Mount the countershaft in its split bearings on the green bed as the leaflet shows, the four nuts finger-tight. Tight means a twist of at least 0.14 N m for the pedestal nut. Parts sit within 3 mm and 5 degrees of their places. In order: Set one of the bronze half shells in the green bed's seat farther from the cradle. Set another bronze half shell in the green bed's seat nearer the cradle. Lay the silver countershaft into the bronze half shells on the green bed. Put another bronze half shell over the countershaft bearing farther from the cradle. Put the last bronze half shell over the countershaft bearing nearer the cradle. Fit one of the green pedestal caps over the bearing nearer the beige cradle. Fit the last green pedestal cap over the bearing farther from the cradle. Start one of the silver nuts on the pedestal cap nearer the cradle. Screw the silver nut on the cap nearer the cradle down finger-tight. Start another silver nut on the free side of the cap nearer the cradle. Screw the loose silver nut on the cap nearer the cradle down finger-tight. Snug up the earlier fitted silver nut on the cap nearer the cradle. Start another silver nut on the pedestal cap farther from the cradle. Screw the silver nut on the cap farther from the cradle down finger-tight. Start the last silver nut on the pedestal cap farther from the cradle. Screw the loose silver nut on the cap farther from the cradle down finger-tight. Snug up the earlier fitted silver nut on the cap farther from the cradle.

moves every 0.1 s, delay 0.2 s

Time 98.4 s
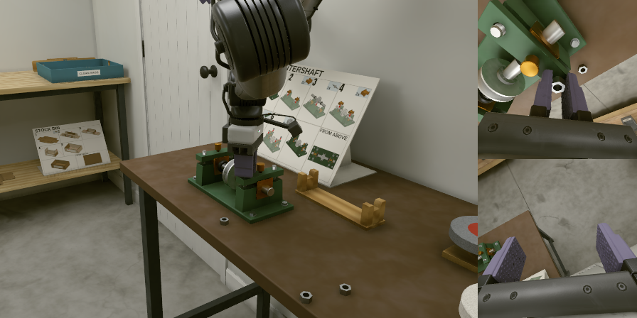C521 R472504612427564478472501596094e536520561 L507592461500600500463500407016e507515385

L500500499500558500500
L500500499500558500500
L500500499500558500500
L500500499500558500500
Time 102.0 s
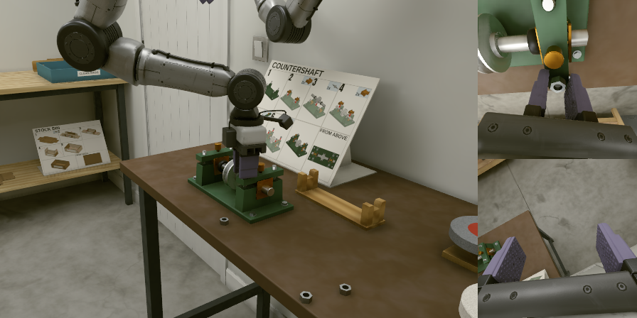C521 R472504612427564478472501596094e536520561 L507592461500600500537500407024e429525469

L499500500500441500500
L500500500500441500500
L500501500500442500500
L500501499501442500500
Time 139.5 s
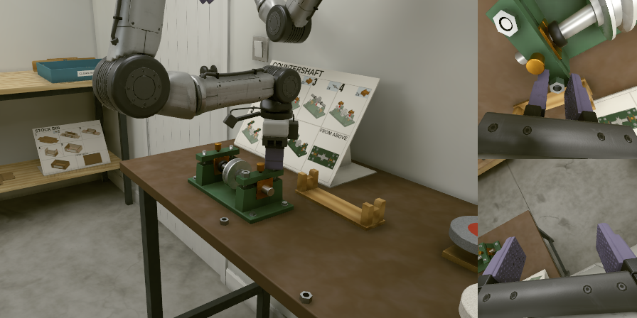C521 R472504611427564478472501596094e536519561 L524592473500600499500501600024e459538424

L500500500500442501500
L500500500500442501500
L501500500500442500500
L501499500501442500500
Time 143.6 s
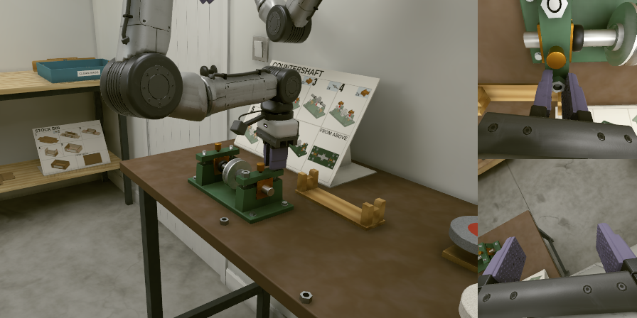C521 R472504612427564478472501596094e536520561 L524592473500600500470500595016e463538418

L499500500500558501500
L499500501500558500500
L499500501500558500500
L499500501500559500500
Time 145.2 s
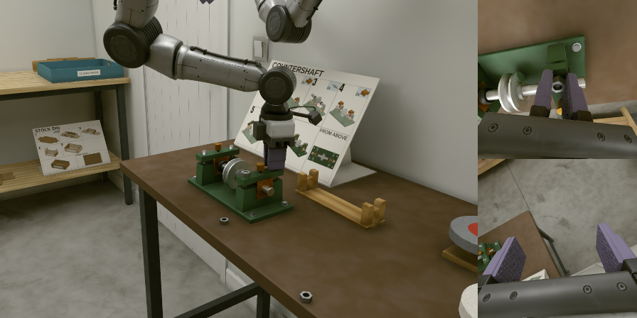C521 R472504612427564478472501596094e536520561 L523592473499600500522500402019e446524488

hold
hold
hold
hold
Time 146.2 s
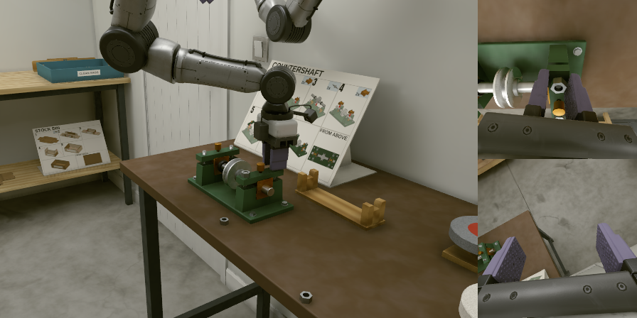C521 R472504612427564478472501596094e536520561 L524592473500600500550500413024e444528480

L500500499500442500500
L500500500500442500500e507513448
L500500500500441500500
L500500499501441500500
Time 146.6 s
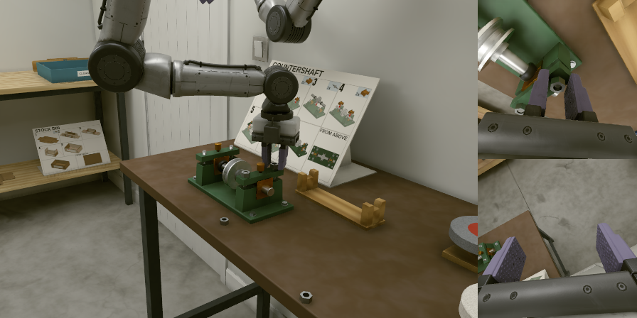C521 R472504611427564478472501596094e536520561 L524592473500600500598500479024e444534460

L500500500501442500500
L500500500500442500500
L501500500500442500500
L501500500500442501500
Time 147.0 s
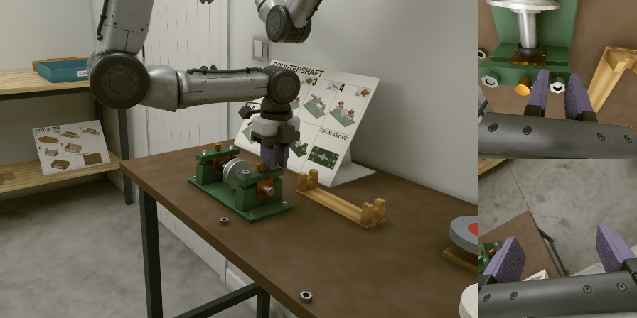C521 R472504611427564478472501596094e536520561 L523592473500600500581500559024e449538440

L500501500500442501500
L500500500501442500500
L500500500501442500500
L501500500500442500500
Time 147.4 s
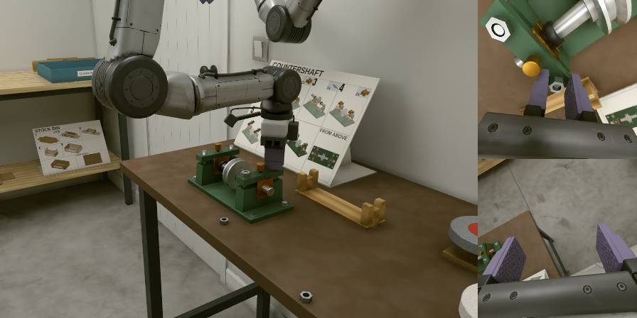C521 R472504611427564478472501596094e536520561 L524592473500600499510501599024e459538423

L501500500500442500500
L500500500500442500500
L500500500500441501500
L500500500500441501500
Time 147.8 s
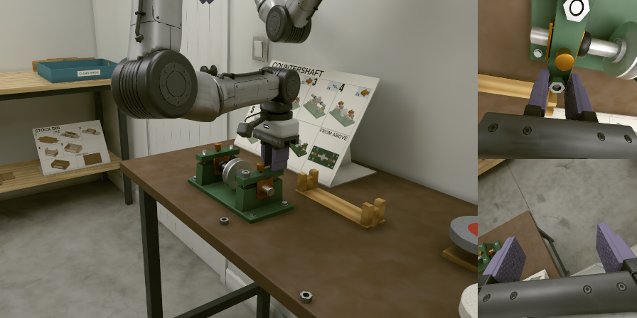C521 R472504612427564478472501596094e536520561 L524592473501600500433501574024e473536410

L501499500500442500500e542485480
L500499500501442500500
L500500501501442501500
L501500500500442501500
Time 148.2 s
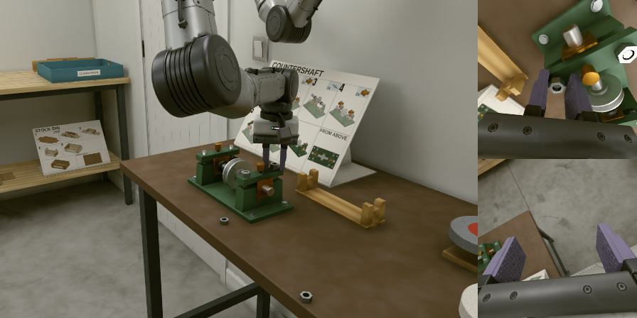C521 R472504611427564478472501596094e536520561 L524592473501600499400501500024e491530400

L500500500500442500500e547477495
L500500500500442500500
L500500500500442500500
L501500500500442501500e545475507
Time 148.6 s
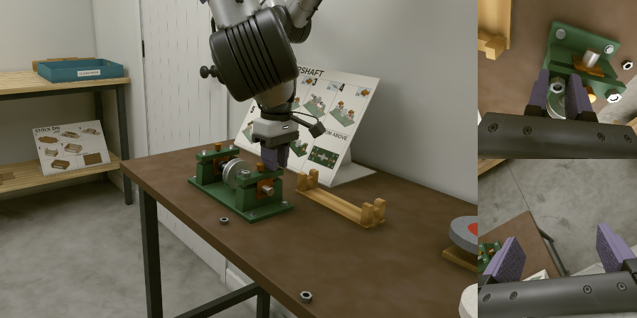C521 R472504611427564478472501596094e536520561 L524592473500600500433500426024e511521396

L500499500500446501500e524486505
L499499500500465500500e506496501
L499500500500486500500
hold
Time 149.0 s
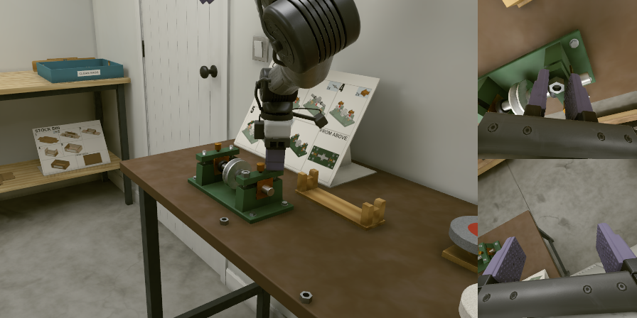C521 R472504611427564478472501596094e536520561 L524592473500600500508500400024e527512398

L501500501500500500476
hold
L500500500
hold
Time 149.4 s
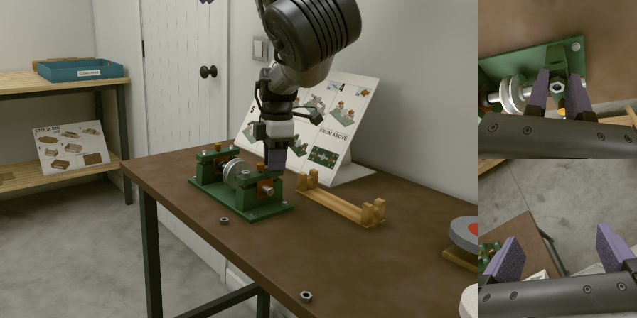C521 R472504611427564478472501596094e536519561 L524592473500600500521500402024e527512399

hold
hold
L500500500500504500500
L500500500500523500500
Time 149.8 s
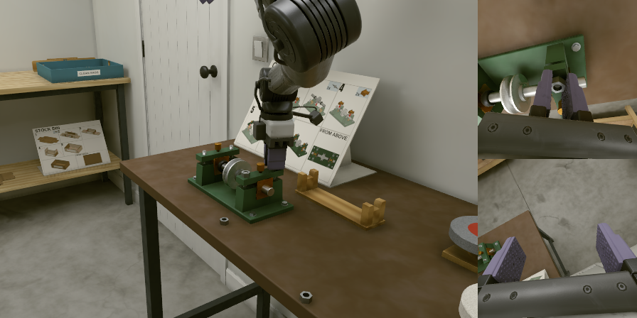C521 R472504612427564478472501596094e536519561 L524592473500600500521500402016e527512399

L500500500500545500500e460522492
L500500500500556500500
L500500500500558500500
L500500500500559500500e449524503
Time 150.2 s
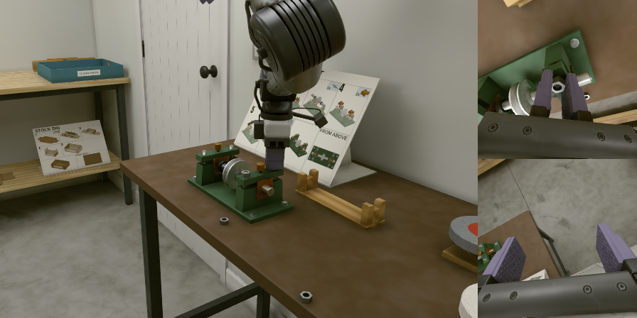C521 R472504611427564478472501596094e536520561 L524592473500600500489500401016e519517397

L500500500500559500500
L500500500500558500500
L500500500500558500500
L500500500500558500500e453517520
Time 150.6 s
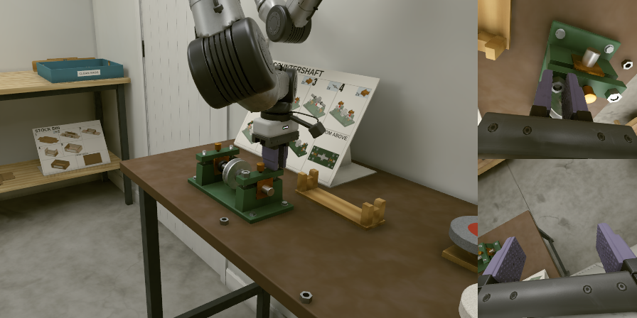C521 R472504612427564478472501596094e536520561 L524592473500600500419500442016e499527398

L500500500500558500500
L500500500500558500500
L500500500500558500500
L500500500500559500500
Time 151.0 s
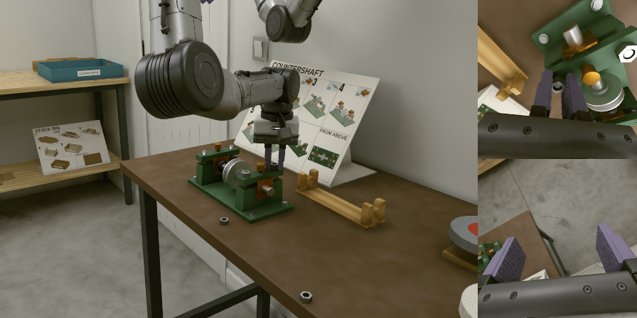C521 R472504612427564478472501596094e536520561 L524592473500600500402500521016e480534405

L500500500500559500500
L499500500500558500500
L499500500500558500500
L499500500500558500500e471502540
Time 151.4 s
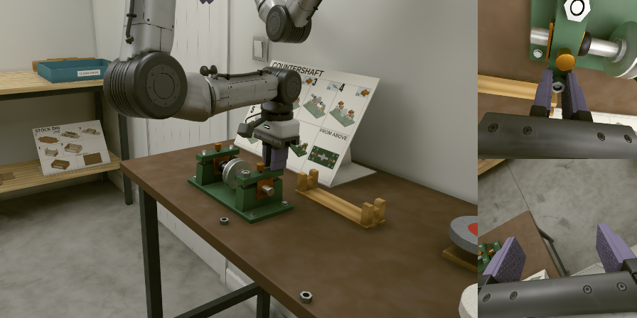C521 R472504612427564478472501596094e536520561 L524592473500600500450500587016e465537417

L499500500500558500500
L499500500500558500500
L499500500500559500500
L500500501500559500500
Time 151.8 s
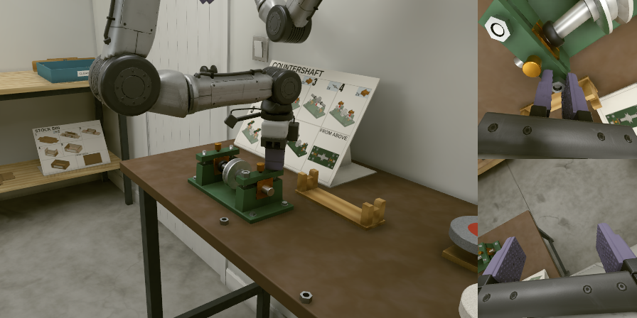C521 R472504612427564478472501596094e536520561 L524592473500600500531500595016e453538432

L500500501500558500500
L500500501500558500500
L500500501500558500500
L500500501500559500500
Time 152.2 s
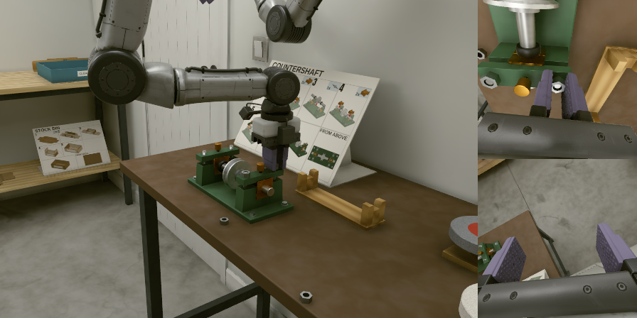C521 R472504611427564478472501596094e536520561 L524593473500600500591500541016e446536450

L500500501500559500500
L500500501500558500500e502488538
L500500501500558500500e504488534
L500500501501558500500
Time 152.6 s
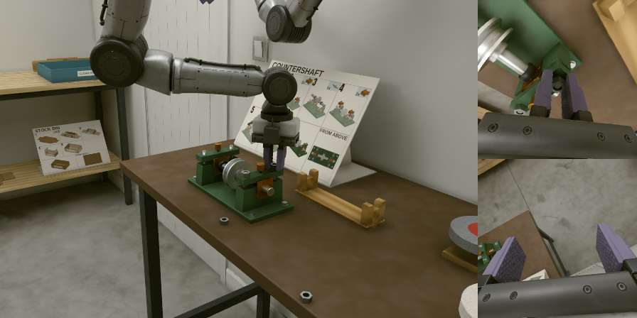C521 R472504612427564478472501596094e536520561 L524593473500600500591500459016e443531471

L500500501501555500510
L500500500500536500508
hold
hold
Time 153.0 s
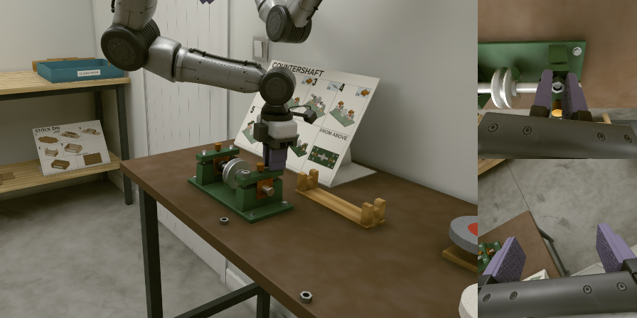C521 R472504612427564478472501596094e536520561 L524593473500600500533500405016e446525487

hold
L502499501
L503499501
hold
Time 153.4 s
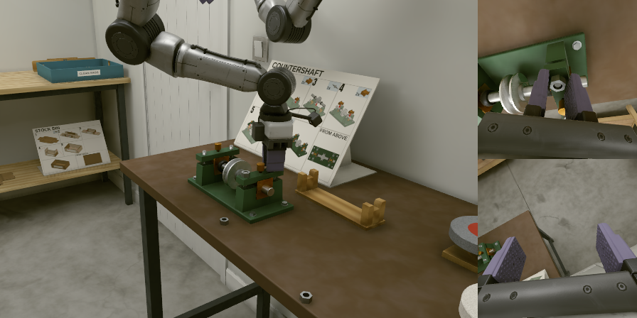C521 R472504611427564478472501596094e536520561 L523593473500600500521500402024e447523490

hold
hold
hold
L501500500
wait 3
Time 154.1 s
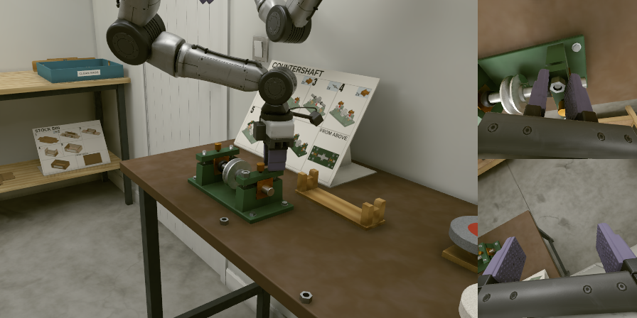C521 R472504611427564478472501596094e536520561 L524593473500600500521500402024e447523490

L500499500500477500500
L501499500500454500500e489519459
L500500499500442500500
L500501499500441500500
L500501501501441500500
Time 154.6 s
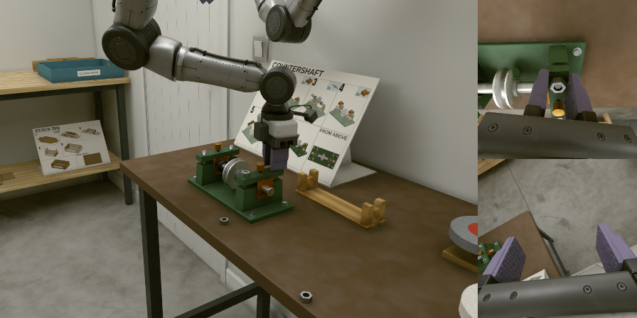C521 R472504612427564478472501596094e536520561 L524592473500600500550500413024e445527482

L499500500501442500500
L499500500500442500500
L500500500500442500500
L500501500500442501500
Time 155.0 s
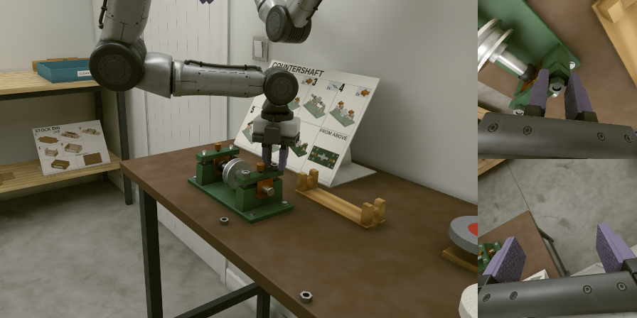C521 R472504611427564478472501596094e536520561 L524592473500600500598500479024e444534462

L501500499500442501500
L500500499501442500500
L500500500501442500500
L500500500500441500500
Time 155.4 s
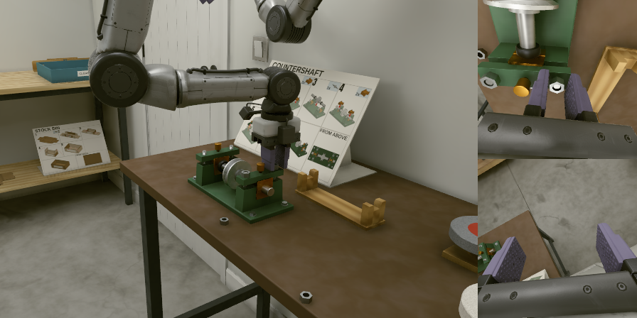C521 R472504611427564478472501596094e536520561 L524592473500600499581501559024e449538443

L501500500500441500500
L500500500500442500500
L500500500501442501500
L500500501501442501500
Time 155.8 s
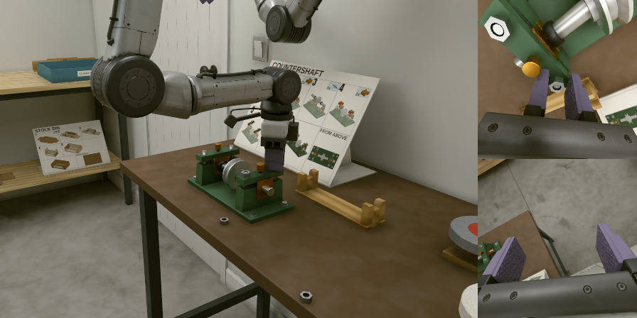C521 R472504612427564478472501596094e536520561 L524592473500600499510501599024e458538425

L501500500500442500500
L500500500500442500500
L501500500500442500500
L501500500500442500500
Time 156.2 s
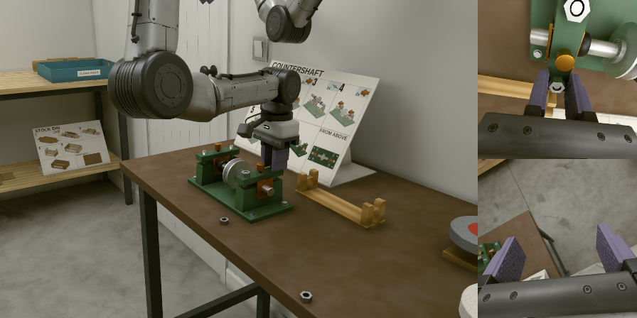C521 R472504611427564478472501596094e536520561 L524593473500600500433501574024e471536411

L500499500500442501500
L500499500500442501500
L501500500501442501500
L500500500501442500500e546480489
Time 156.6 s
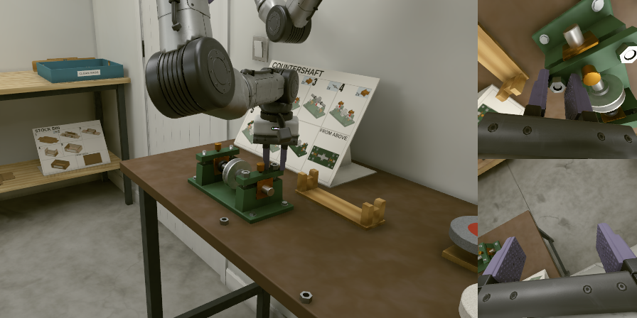C521 R472504611427564478472501596094e536520561 L524593473500600499400500500024e489531401

L500500500500442500500
L500500500500442500500
L501500500500441501500e549474502
L500499500500442501500
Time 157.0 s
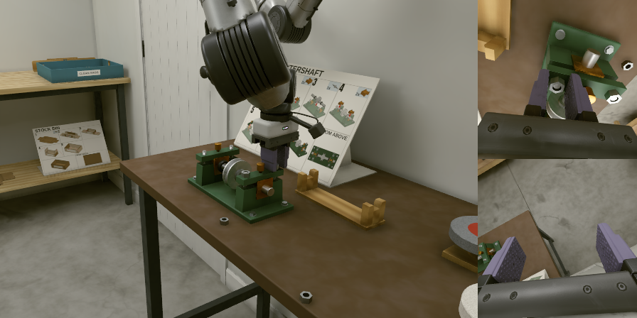C521 R472504611427564478472501596094e536520561 L523593473501600500433500426024e508523396

L500499500500446501500e532482507
L501500500500465500500
Le501500500
L500500501500498500500
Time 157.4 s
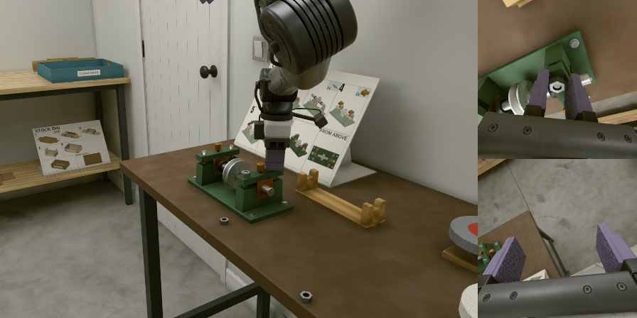C521 R472504612427564478472501596094e536520561 L524592473500600500509500400024e527513398

L500500500500500500476
hold
L500500500
hold
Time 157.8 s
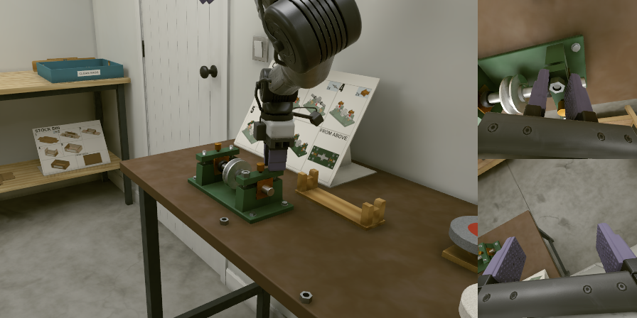C521 R472504611427564478472501596094e536520561 L524593473500600500521500402024e527513399

hold
hold
L500500500500504500500
L500500500500524500500
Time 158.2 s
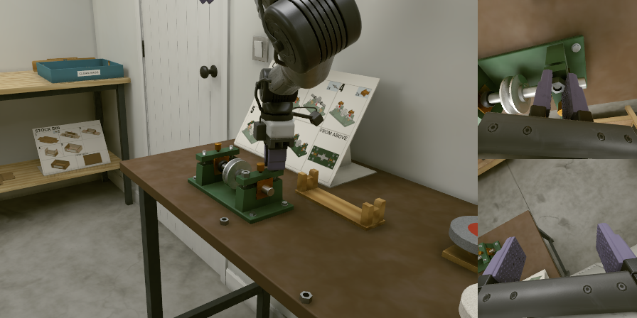C521 R472504612427564478472501596094e536520561 L524593473500600500521500402016e527513399

L500500500500545500500
L500500500500556500500e450526494
L500500500500558500500
L500500500500559500500
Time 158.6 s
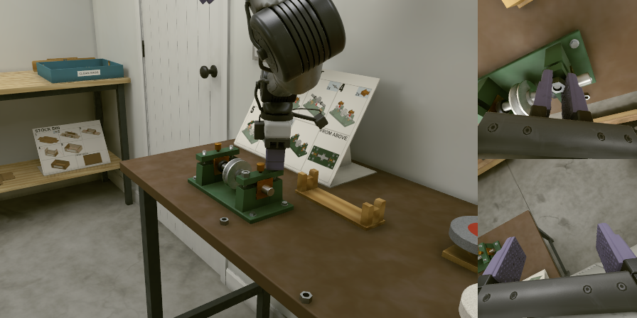C521 R472504611427564478472501596094e536520561 L524593473500600500489500401016e520517397

L500500500500559500500e450522508
L500500501500559499500
L500500501500558499500
L500500501500558500500
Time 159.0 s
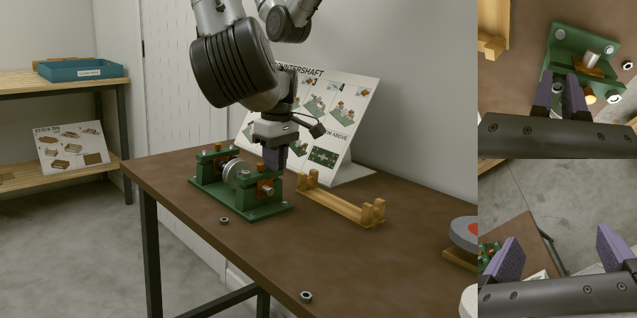C521 R472504611427564478472501596094e536520561 L524593473500600500419500441016e499527398

L500500501501558500500e455515523
L500500501501559500500
L500500501500559500500
L501500501500558500500
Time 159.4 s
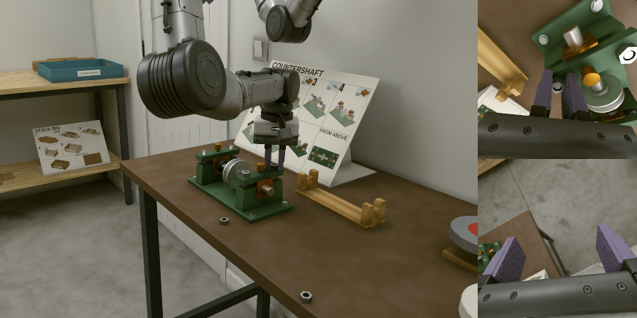C521 R472504611427564478472501596094e536520561 L524593473500600500402500521016e481534405

L501500501500558500500
L501500500500559500500
L501500500500559500500
L501500500500558500500
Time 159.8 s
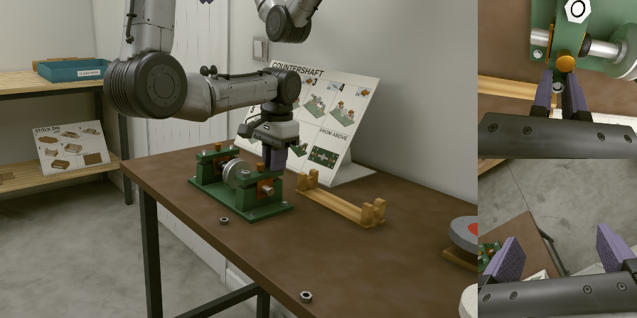C521 R472504611427564478472501596094e536520561 L524593473500600500450500586016e465537417

L501500500500558500500
L501500500500558500500e476499544
L501500500499559500500
L501500500499559500500
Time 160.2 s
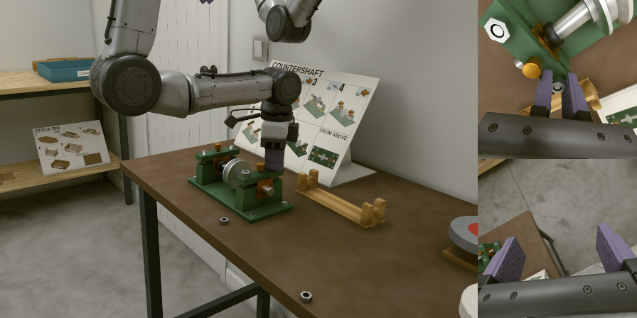C521 R472504612427564478472501596094e536520561 L524593473500600500531500595016e454538431

L501500500500558500500
L501500500500558500500
L501500500500558500500
L501500500500558500500
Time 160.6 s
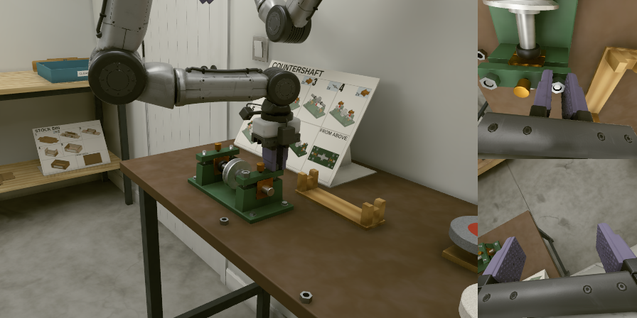C521 R472504612427564478472501596094e536520561 L524593473500600500591500540016e446536451

L501500500500558500500
L500500500500559500500e501488537
L500500500500559500500e503488533
L500500500500558500500
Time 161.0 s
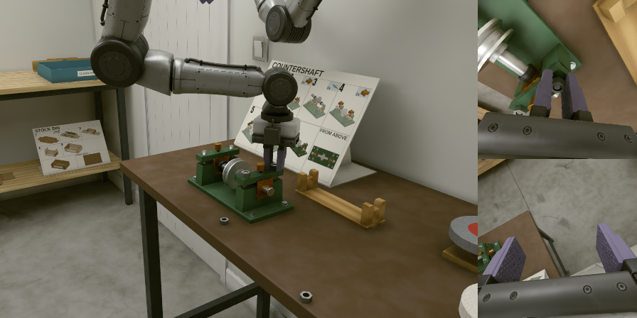C521 R472504612427564478472501596094e536520561 L524593473500600500591500459016e444531471

L500500500500554500500
L500500500500535500500
hold
hold
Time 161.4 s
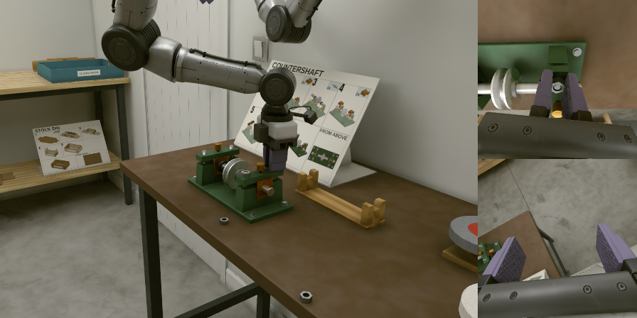C521 R472504612427564478472501596094e536520561 L524593473500600500532500405016e446525487

hold
L500500500500500500510
L500500500500500500508
hold
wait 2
